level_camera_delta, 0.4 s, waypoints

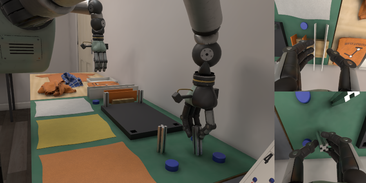R 192 261 595, 1 100 1, -45 -1 89, 15, tips 0 -13 144, 23 11 145, 0 20 148, -23 11 145. L -206 155 1175, 1 100 0, -44 1 90, 33, tips 0 26 145, 23 -24 147, 0 -24 147, -23 -24 147. Base. Camera 330, 1 23 97, 100 -4 0

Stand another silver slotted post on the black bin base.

R500477501500500500486t500500500i500504501m500492498r500504501 L500500500500500500499t500500500i500500500m500500500r500500500
